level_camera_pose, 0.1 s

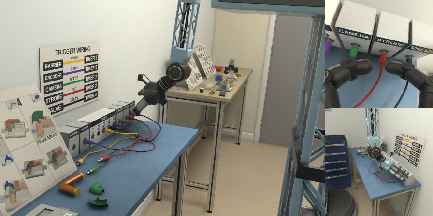R -99 409 1495, -64 71 29, 23 -18 96, 20, tips 0 -23 157, 30 126 155, 0 20 160, -30 126 155. Camera 1350, 2 25 97, 100 -6 0
R475602624436571529523482596020t500500500i500500500m500500500r500500500

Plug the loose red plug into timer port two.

R475599613434574515504483599023t500499500i500499501m500502500r500499501
